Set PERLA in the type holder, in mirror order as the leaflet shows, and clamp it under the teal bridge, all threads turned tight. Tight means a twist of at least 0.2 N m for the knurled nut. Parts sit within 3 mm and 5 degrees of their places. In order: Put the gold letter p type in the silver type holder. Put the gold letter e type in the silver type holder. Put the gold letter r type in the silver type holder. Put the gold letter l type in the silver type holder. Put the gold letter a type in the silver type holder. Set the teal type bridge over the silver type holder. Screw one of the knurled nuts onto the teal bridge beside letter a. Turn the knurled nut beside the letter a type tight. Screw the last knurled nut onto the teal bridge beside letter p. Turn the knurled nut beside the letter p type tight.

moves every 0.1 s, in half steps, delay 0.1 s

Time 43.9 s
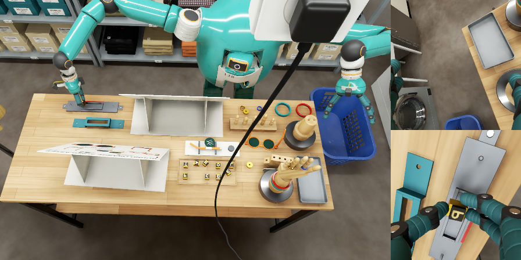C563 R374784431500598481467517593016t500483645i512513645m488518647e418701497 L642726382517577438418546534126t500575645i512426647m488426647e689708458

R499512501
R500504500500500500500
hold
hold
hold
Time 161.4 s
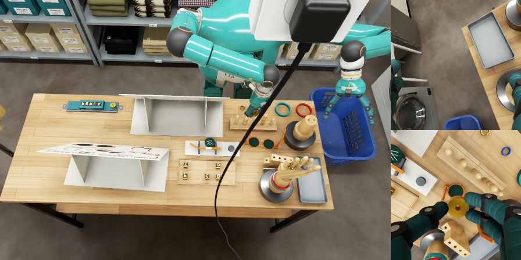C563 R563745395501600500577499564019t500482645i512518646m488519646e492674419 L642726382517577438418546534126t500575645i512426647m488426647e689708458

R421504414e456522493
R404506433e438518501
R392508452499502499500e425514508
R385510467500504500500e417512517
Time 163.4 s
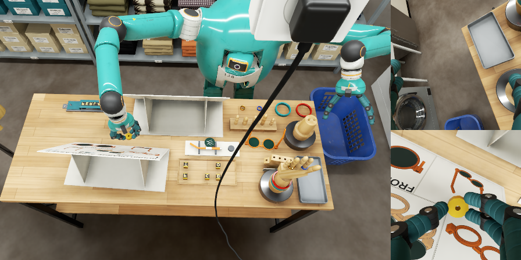C563 R437751373501600500591499541019t500482645i512518646m488518646e431691447 L642726382517577438418545534126t500575645i512426647m488426647e689708458

R384506519499508501500
R384516531500510503500
R389518540499510501500
R395526551500510500500
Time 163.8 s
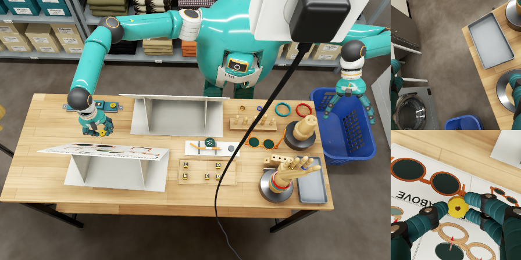C563 R411753378501600500594499535019t500482645i512518646m488518646e428694451 L642726382517577438418546534126t500575645i512426647m488426647e689708458

R406532563500508500500t500506498i500498500
R412536572500508503500
R418540580500510503500
R423542584500510500500
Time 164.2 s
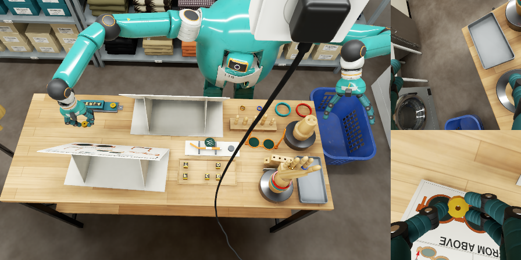C563 R390760392501600500596499529019t500482645i512518647m488518646e423698458 L642726382517577438418546534126t500575645i512426647m488426647e689708458

R426542586500508500500t500504498m500496499
R430542588500508500500
R433544587500508500500t500504499
R435546587500510500500
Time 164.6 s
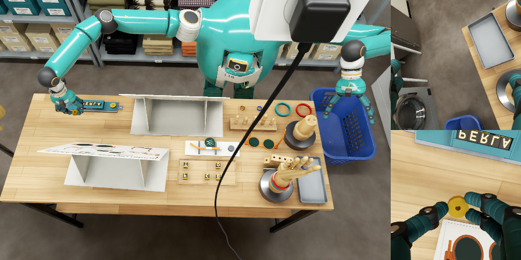C563 R374770411501600500598499522019t500482644i512518647m488519646e419701469 L642726382517577438418546534126t500575645i512426647m488426647e689708458

R441544581500510503500
R449542569500508503500
R459542555500506500500t500505498m500495499
R470538540500504500500
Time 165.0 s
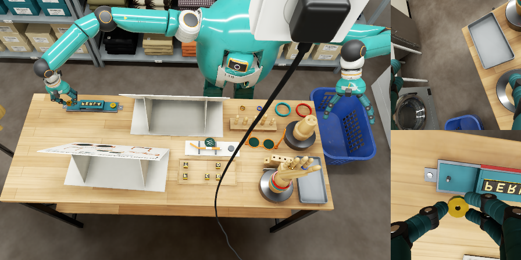C563 R361780428500600500599500516019t500482645i512518647m488519646e418703474 L642726382517577438418546534126t500575645i512426647m488426647e689708458

R483532522
R493524510
R497514503500502500500
R500504500
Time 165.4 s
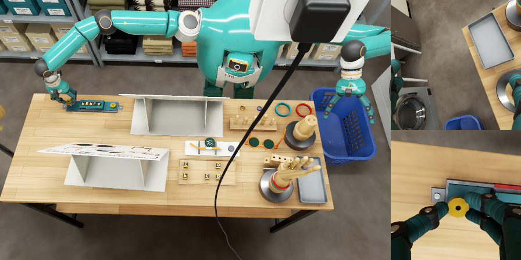C563 R358786433501600500599499514019t500483645i512518647m488519647e417706473 L642726382517577438418546534126t500575645i512426647m488426647e689708458

hold
hold
hold
R500498497507500498500
R501498493512500495500
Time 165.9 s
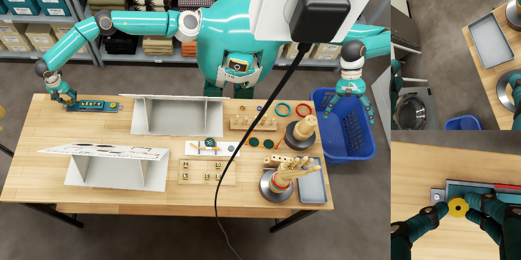C563 R358786433501600500599499513019t500483645i512518647m488519647e417706473 L642726382517577438418546534126t500575645i512426647m488426647e689708458

hold
R501502499
R500504500501500499500
R500506500
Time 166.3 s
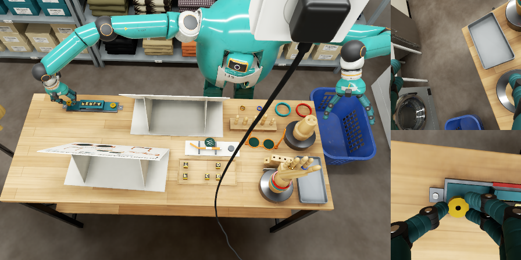C563 R358786432503600505599496513019t500483645i512518647m488519647e418709468 L642726382517577438418546534126t500575645i512426647m488426647e689708458

R500506500
R500504500
hold
hold
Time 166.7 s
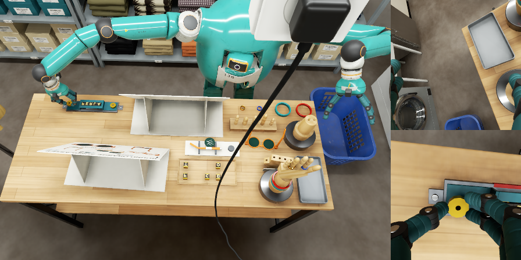C563 R358788432504600506599496514019t500483645i512518647m488519647e418710467 L642726382517577438418546534126t500575645i512426647m488426647e689708458

R500502500
R500504500
R500506500
R500506500
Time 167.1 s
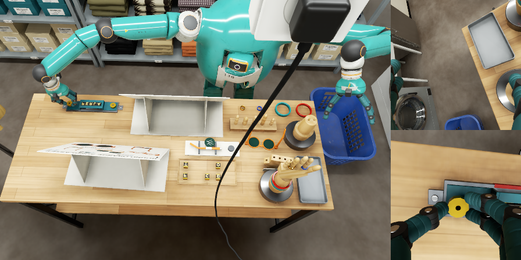C563 R358788432504600506599496513019t500483645i512518647m488519647e418710466 L642726382517577438418546534126t500575645i512426647m488426647e689708458

R500506500
hold
R501502499
hold
hold
